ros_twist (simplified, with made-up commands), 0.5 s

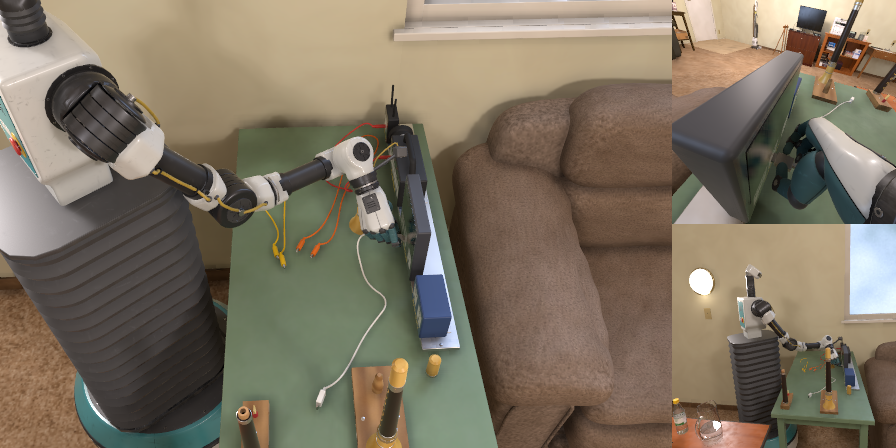R 504 -412 809, 32 -32 -89, -62 -79 6, 6, tips 18 33 107, 18 63 109, 7 44 63, -10 43 56, -21 42 51. Base. Camera -209 -996 1922, 43 48 -76, 76 -65 1

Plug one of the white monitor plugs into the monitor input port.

twist: {linear: {x: -0.043, y: 0.013, z: -0.010}, angular: {x: 0.01, y: 0.01, z: 0.06}}
gripper: {position: 0.000}
thumb: {thumb_x: -0.005, thumb_y: -0.021, thumb_z: 0.020}
index: {index_x: -0.005, index_y: 0.017, index_z: 0.021}
middle: {middle_x: 0.000, middle_y: 0.002, middle_z: -0.002}
ring: {ring_x: 0.000, ring_y: 0.000, ring_z: 0.000}
little: {little_x: 0.000, little_y: 0.000, little_z: 0.000}
cmd_vel: {linear: {x: 0.000, y: 0.000}, angular: {z: 0.000}}
